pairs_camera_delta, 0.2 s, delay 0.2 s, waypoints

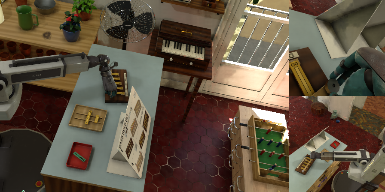R -206 -13 1981, -13 64 76, 51 70 -50, 18, tips 8 31 121, 24 64 123, 6 63 123, -8 29 69, -17 30 59. Base. Camera 1584, 14 -64 -75

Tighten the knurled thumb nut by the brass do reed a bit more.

position x=+0 y=-1 z=+1 rotation rx=-3.0 ry=+11.8 rz=+14.7 grip=-15 thumb thumb_x=+14 thumb_y=+18 thumb_z=-6 index index_x=-2 index_y=-8 index_z=-2 middle middle_x=+0 middle_y=-9 middle_z=-3 ring ring_x=+0 ring_y=-1 ring_z=-4 little little_x=+0 little_y=+1 little_z=-2 | base forward=+0 left=+1 turn_left=+0.0
